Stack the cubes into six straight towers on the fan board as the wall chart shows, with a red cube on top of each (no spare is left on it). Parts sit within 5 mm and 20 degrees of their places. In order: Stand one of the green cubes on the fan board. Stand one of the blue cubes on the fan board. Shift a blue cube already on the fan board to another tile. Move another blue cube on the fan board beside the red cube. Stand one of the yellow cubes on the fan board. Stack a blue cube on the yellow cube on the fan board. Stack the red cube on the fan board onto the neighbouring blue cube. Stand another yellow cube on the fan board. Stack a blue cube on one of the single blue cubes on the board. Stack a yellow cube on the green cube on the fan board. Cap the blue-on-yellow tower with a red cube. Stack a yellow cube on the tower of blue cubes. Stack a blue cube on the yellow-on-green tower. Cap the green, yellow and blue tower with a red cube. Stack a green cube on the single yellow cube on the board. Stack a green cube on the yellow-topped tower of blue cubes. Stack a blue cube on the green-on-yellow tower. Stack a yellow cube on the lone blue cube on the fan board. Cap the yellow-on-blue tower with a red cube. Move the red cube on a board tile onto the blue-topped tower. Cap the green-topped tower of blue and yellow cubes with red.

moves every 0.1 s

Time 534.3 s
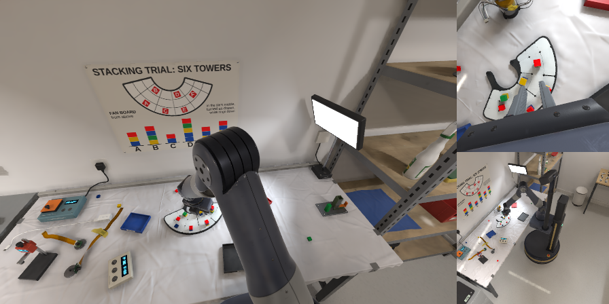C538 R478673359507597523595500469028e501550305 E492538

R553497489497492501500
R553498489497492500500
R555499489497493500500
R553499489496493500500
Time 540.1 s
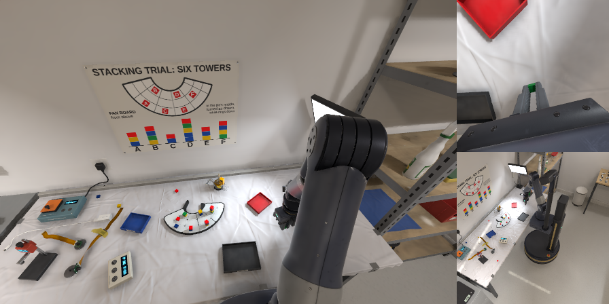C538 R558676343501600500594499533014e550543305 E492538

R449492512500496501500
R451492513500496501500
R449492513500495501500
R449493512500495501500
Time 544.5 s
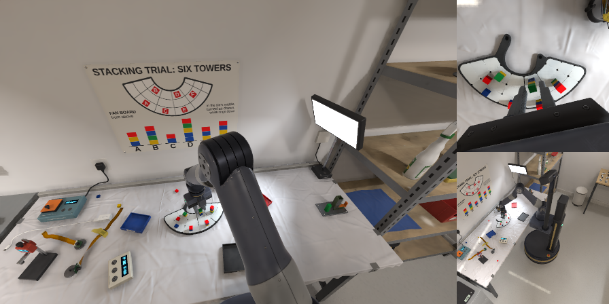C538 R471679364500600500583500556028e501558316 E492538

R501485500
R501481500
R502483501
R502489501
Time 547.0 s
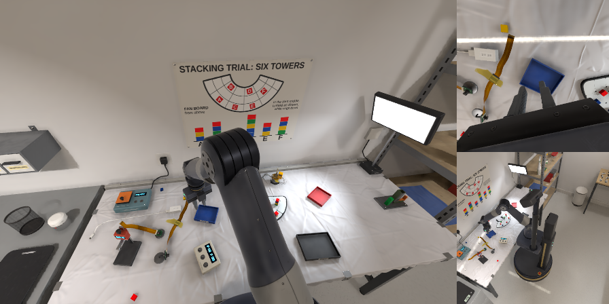C538 R471671365500600500583500556028e503555313 E492538

B500556501
B501550501
B501544500
B500536500
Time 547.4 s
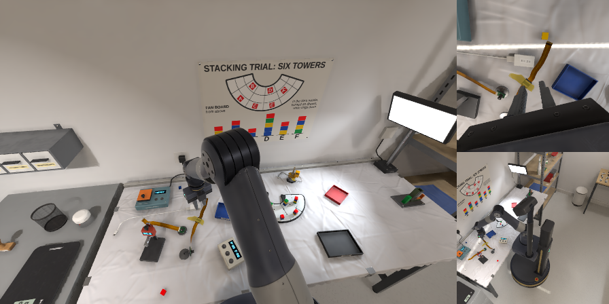C538 R472671365501600500583500556028e504554313 E492538

B500527501
B500519501
B500509500
hold
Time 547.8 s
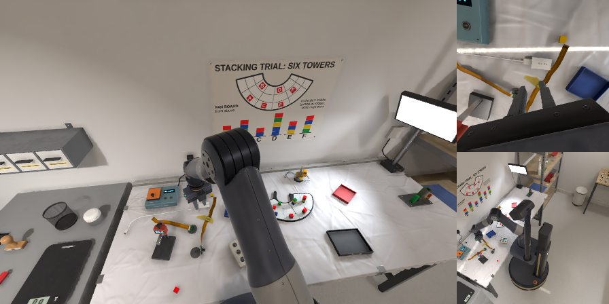C538 R472671365501600500583500556028e504554313 E492538

hold
hold
hold
hold
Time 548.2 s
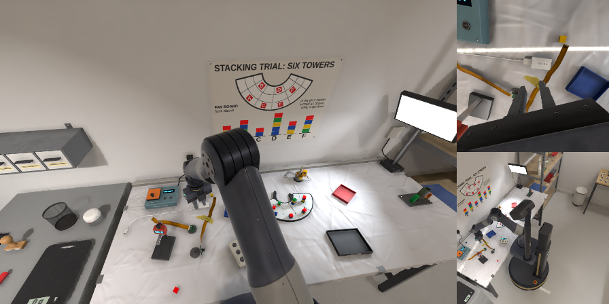C538 R471671365500600500583500556028e503555313 E492538

hold
R498499505501501501500
R493498512502503501500
R486498524503505502500
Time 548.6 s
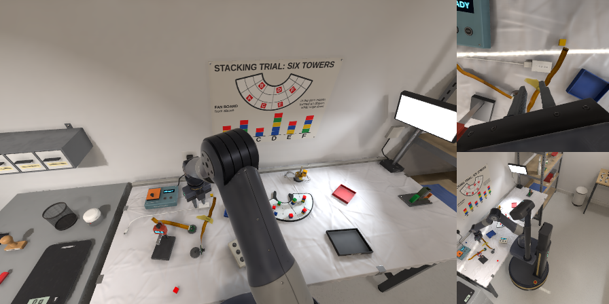C538 R470671368500600501584500554028e503556314 E492538

R480499534504507503500
R477501541505509503500
R475503545506510503500
R474506546507510503500
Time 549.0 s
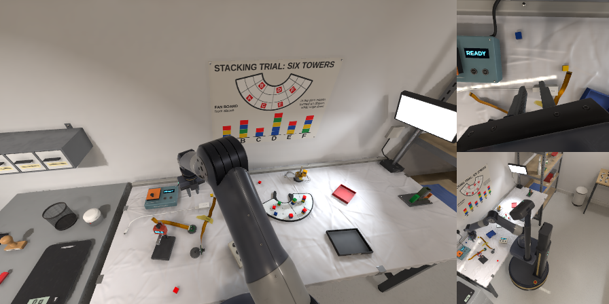C538 R460671385496600508590500543028e498565321 E492538

R475507545507510503500
R477508542506509503500
R480508537506508503500
R486508526505506502500
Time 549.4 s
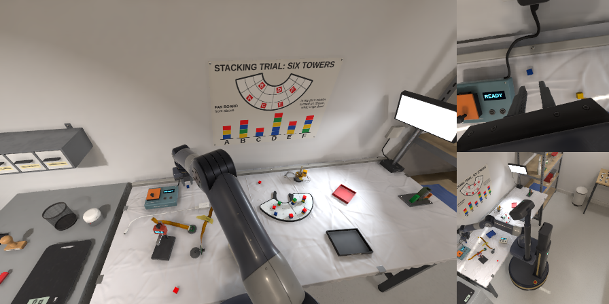C538 R449675403495598517595500530028e493581329 E492538

R492508514503503501500
R497505506
hold
hold
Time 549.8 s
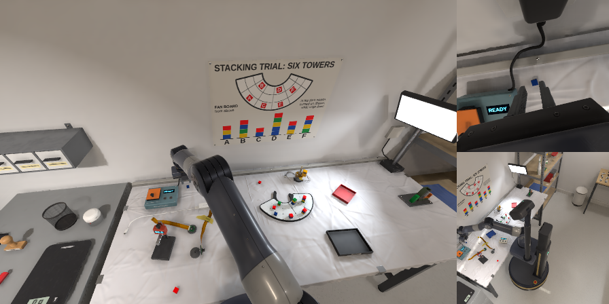C538 R447678408494598520596500528028e491586330 E492538

hold
R502505500
R502512501
R502517501500499500500
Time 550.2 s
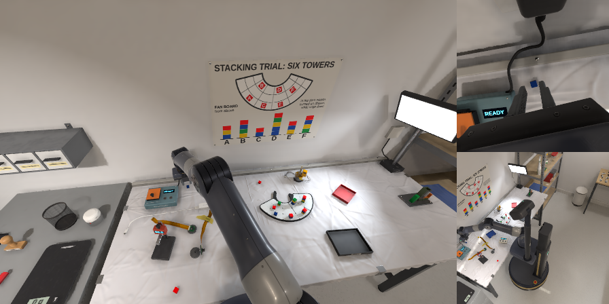C538 R447682408494598520596500528028e491588331 E492538

R502517501
R502514500
R501509499
R501505499
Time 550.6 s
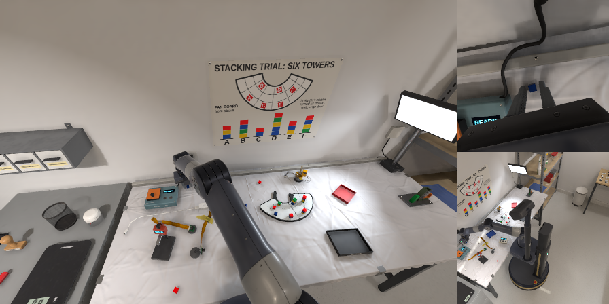C538 R448687408494598520596500529028e491592332 E492538

hold
R501500500
R500499499500500500472
hold
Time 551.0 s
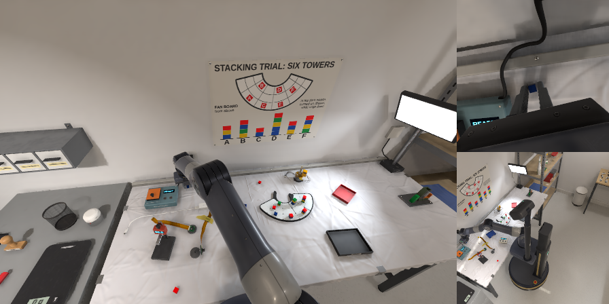C538 R447688408494598520596500529017e491592333 E492538

R501499499
hold
hold
hold
R501492499
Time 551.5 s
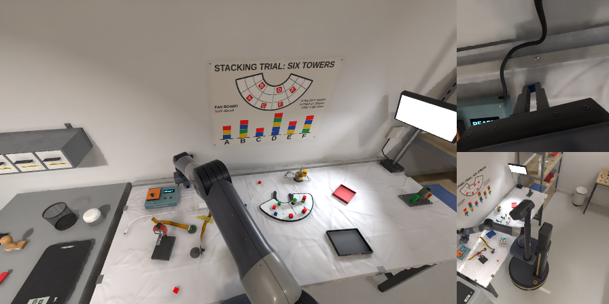C538 R448688408494598520596500529014e491592333 E492538

R505485498
R519480495500503501500
R535480492500507501500
R546483489500509500500
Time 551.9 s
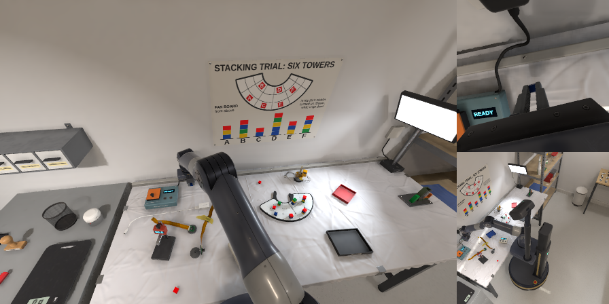C538 R455681406494598520597501524014e495582331 E492538

R552488487500509499500
R555490486500510500500
R554491487500510500500
R554491487500510499500
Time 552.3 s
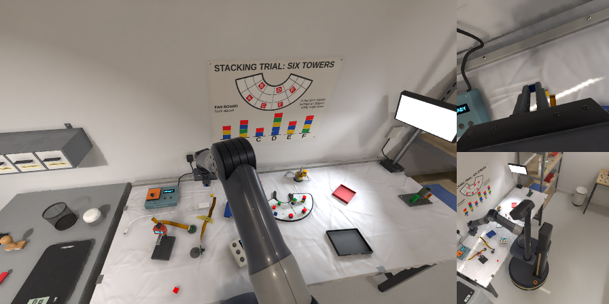C538 R478676401497598521600501509014e507568327 E492538

R556491486499510499500
R555492486499510500500
R554493487500510500500
R554494487500510500500
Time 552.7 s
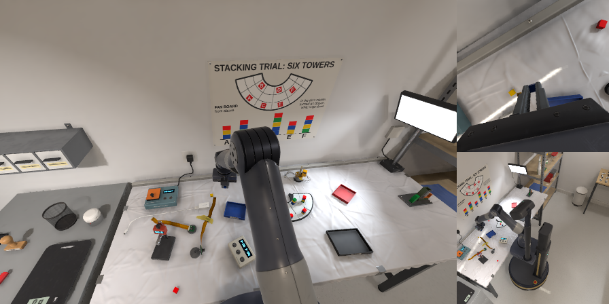C538 R502673395501598521600501494014e518558323 E492538

R555495486500510500500
R555496486500510499500
R554496486500510499500
R555497486500510500500
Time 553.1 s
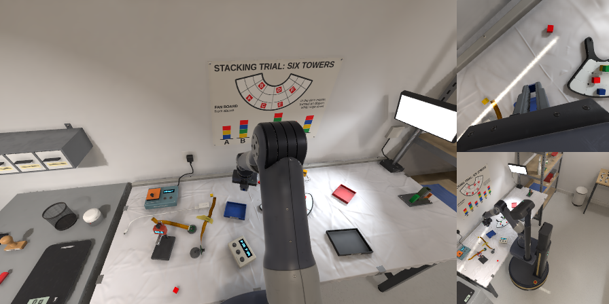C538 R525672389504598521598500479014e530553320 E492538

R556497486500510500500
R555498487500510499500
R555499486500510499500
R551500487500510500500
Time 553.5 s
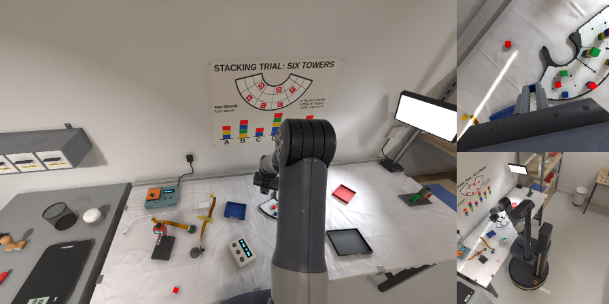C538 R549671383507598520593501464014e541550317 E492538

R547500488500509500500
R535500491499506499500
R522500494500504499500
R510500497
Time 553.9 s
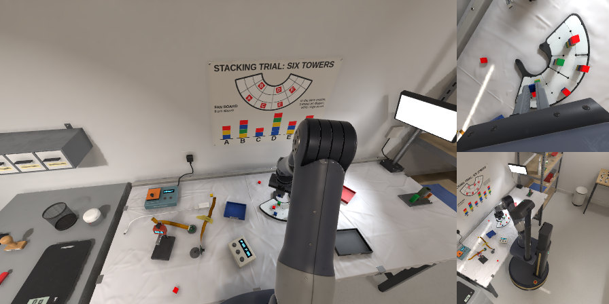C538 R565671379509598519589500455014e548550315 E492538

hold
hold
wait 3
R499500499
hold
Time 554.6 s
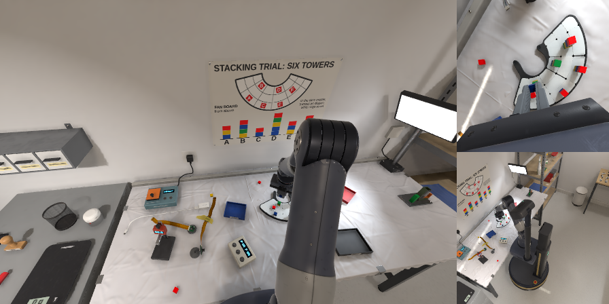C538 R565671379509598519589500455014e548549315 E492538

hold
hold
R500505499
R500512498
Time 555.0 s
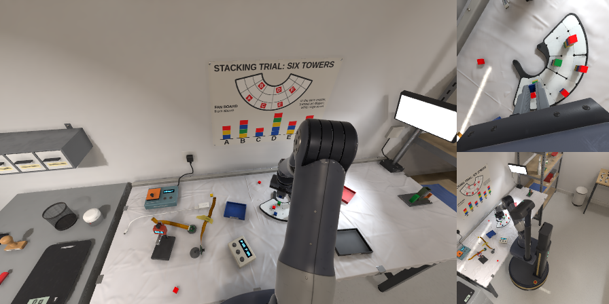C538 R565673379509598519589500455014e548550316 E492538

R501517497500499500500
R501517497
R500514498
R500509499
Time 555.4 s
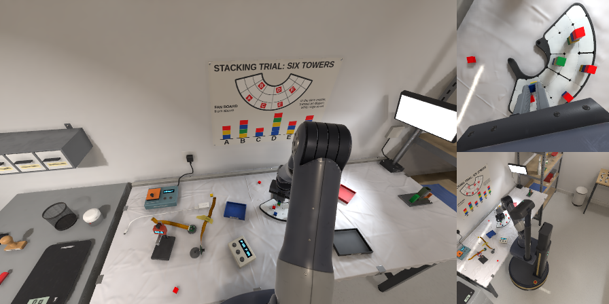C538 R565680378509598519590500456014e549553319 E492538

R500505499
R500503499
hold
R500500500500500500514
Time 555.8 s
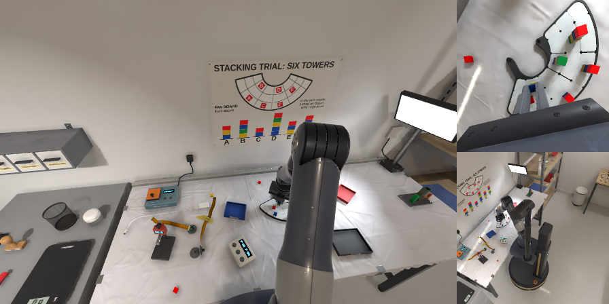C538 R565681378509598519590500456014e550554320 E492538

hold
hold
hold
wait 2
R500493499
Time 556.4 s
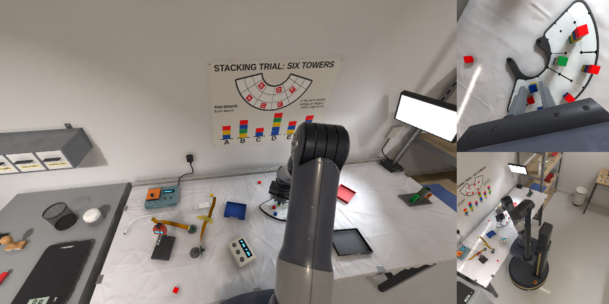C538 R565681378509598519590500456028e550555321 E492538

R499486499500499500500
R490479501499497500500
R477477503498495501500
R463483506498492501500
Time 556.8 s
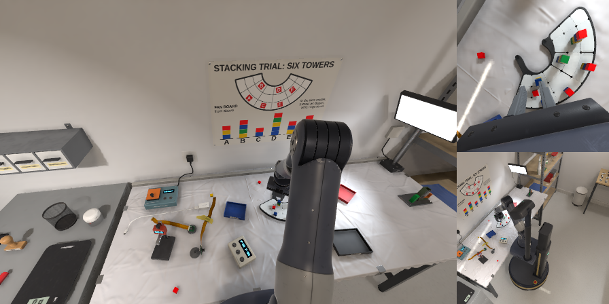C538 R560673379508598518591500459028e546550316 E492538

R454492508497489501500
R449497508496488501500
R449499508496489502500
R449500508497489502500
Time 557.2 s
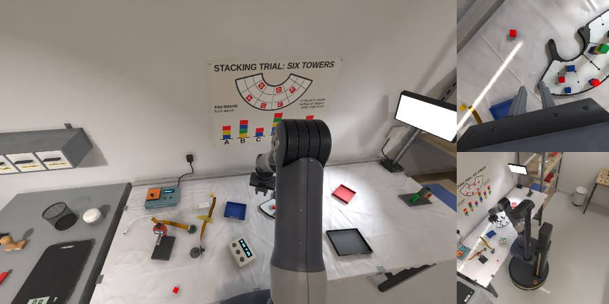C538 R539671383504599514597500475028e537551318 E492538

R448501508497488501500
R449502508497488501500
R449503508496488501500
R449504508496488501500
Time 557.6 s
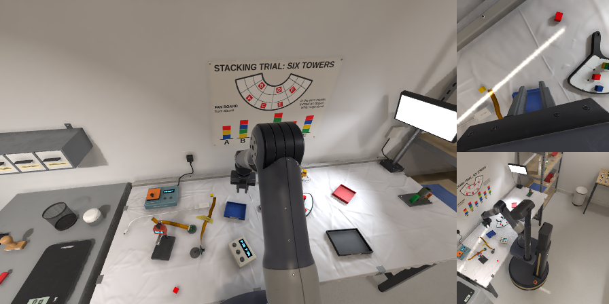C538 R517672387501600509600500493028e526555322 E492538

R449505508497488501500
R450506507497489500500
R451507507497489500500
R455508507497489500500
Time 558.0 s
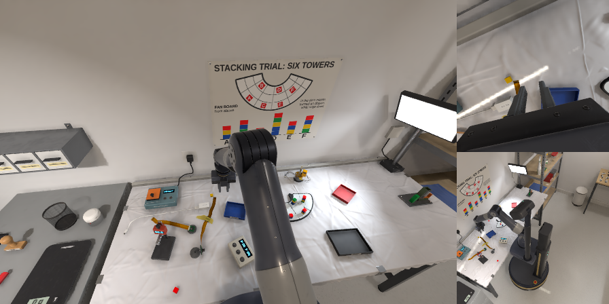C538 R495675390500600503599500510028e515563326 E492538

R460508506497490500500
R470506504498493501500
R482503502499496501500
R493501501
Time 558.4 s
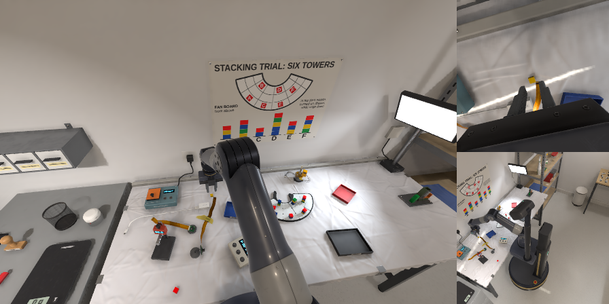C538 R481678393500600500598500521028e508570329 E492538

hold
hold
hold
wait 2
R502498499
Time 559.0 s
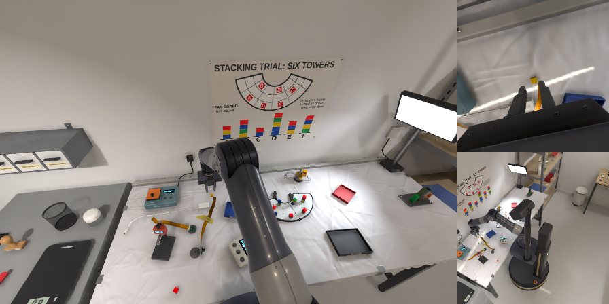C538 R481678393500600500598500522028e507571329 E492538

hold
hold
hold
R501506499500499500500
R502512499
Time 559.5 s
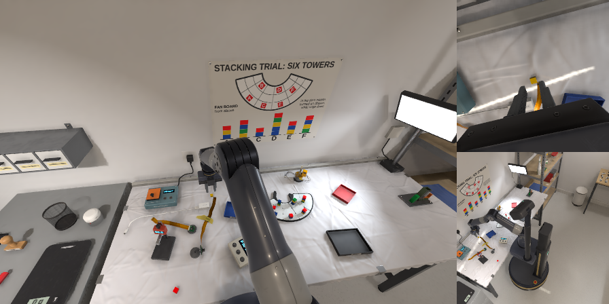C538 R481679393500600500598500522028e507571330 E492538

R502517499500499500500
R501518499500499500500
R501514499
R501508500
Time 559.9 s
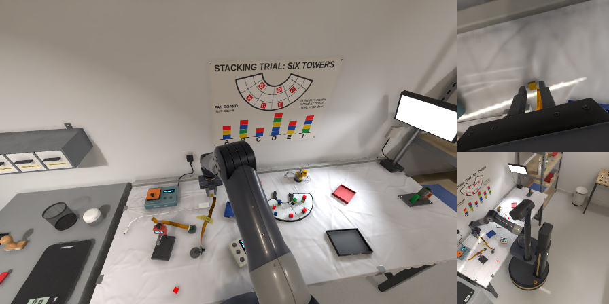C538 R481687393500600499597500523028e506575332 E492538

R501504500
R500503499
hold
R501500499
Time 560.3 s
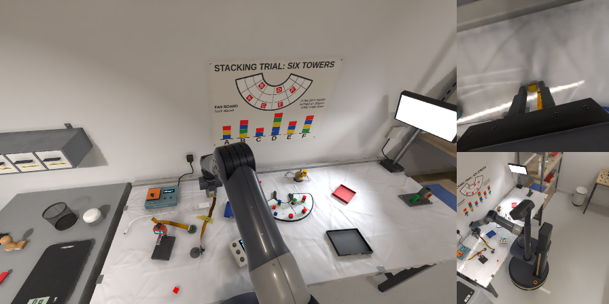C538 R481688393500600500597500523028e506576333 E492538

R501499499500500500472
hold
hold
hold
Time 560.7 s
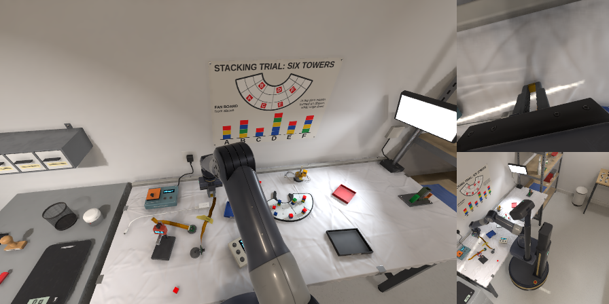C538 R481688393500600500597500523014e506576333 E492538

hold
hold
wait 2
R501493500
R502486499
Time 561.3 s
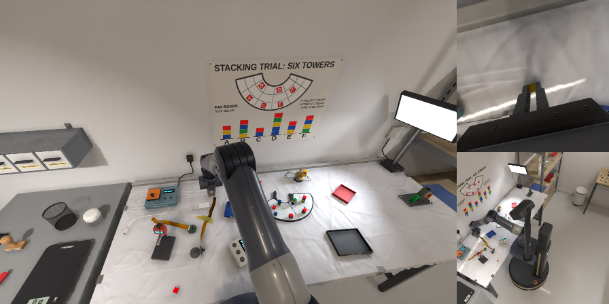C538 R481686393500600500597500523014e506575332 E492538

R508477497501501500500
R517470494500504500500
R531475488500508500500
R542485484500511500500
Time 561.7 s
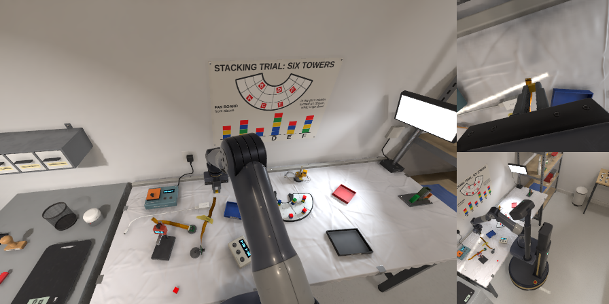C538 R491677389500600500599500515014e511566328 E492538

R548491483500512500500
R549493483499512500500
R548495482499512500500
R549495482500513500500
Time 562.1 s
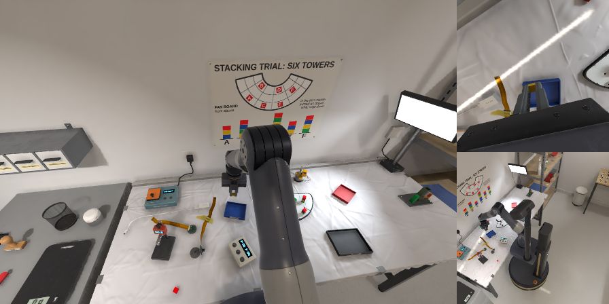C538 R512674382499600500600501496014e522557323 E492538

R549495482500512499500
R548495482500512499500
R548497482500512499500
R548498482500512500500
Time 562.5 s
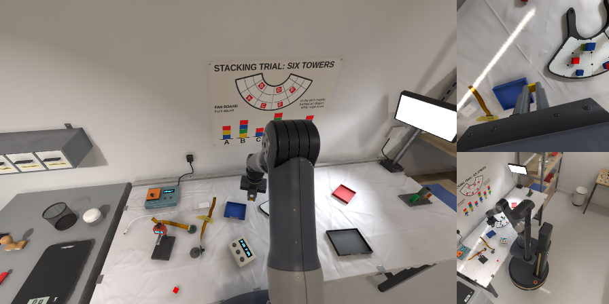C538 R533673374500600500598500478014e533551318 E492538

R548500482500512500500
R547501483500512500500
R545502484500512499500
R539502485500510499500
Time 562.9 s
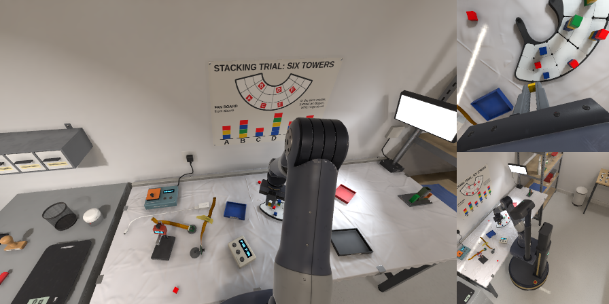C538 R552673367500600500592500461014e544549315 E492538

R528502489500507499500
R518501493500505500500
R508500496
hold
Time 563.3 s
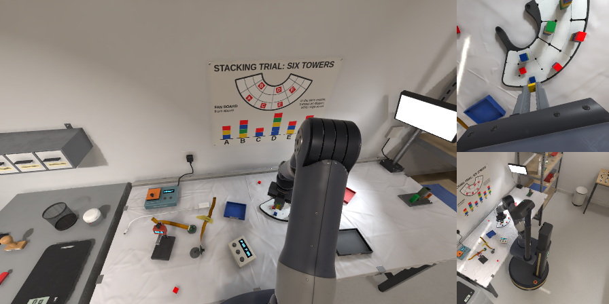C538 R559674364500600500589500455014e548548314 E492538

hold
hold
hold
R499500500
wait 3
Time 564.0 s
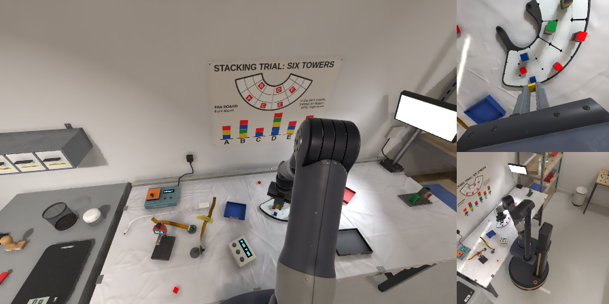C538 R559674364500600500590500455014e548549314 E492538

R500506499
R499513499
R499518499
R499518498
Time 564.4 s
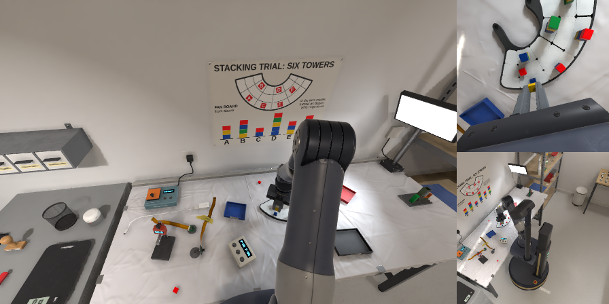C538 R558679364500600500590500455014e549551317 E492538

R500514499
R500509499
R500505499
R500503499
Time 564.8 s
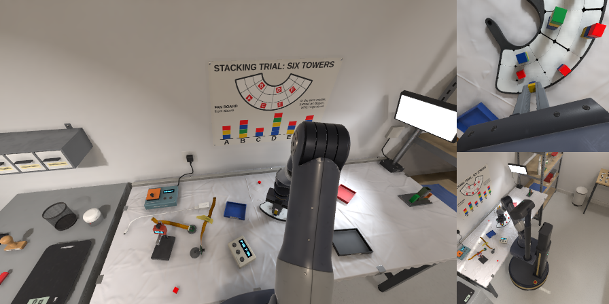C538 R558684364500600500590500455014e549554320 E492538

hold
R501500500500500500514
hold
hold
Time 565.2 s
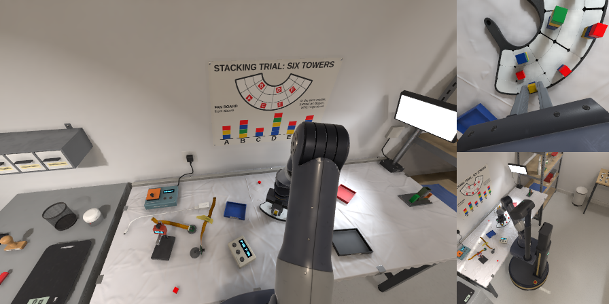C538 R558684364500600500590500455025e549554320 E492538

hold
hold
hold
R500493499
R498486498
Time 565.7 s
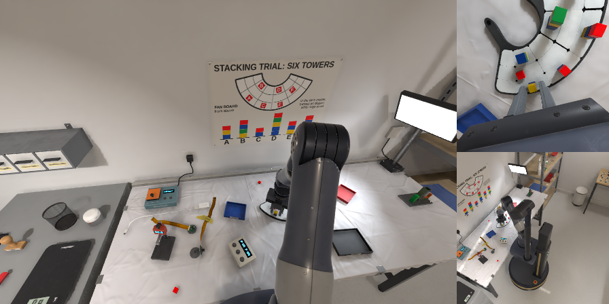C538 R558683364500600500590500455028e549553319 E492538

R490479492
R480477486
R469483477
R460492472500499500500
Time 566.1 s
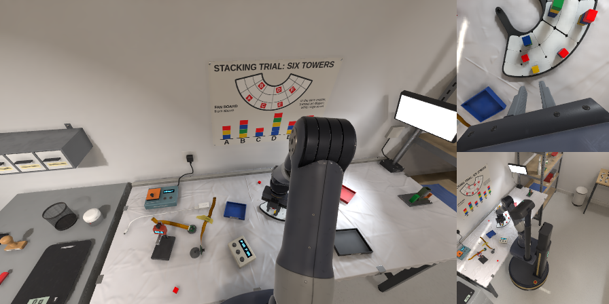C538 R550675358500600500590500455028e543546311 E492538

R457496470
R457497469
R456497468
R456498468499499500500
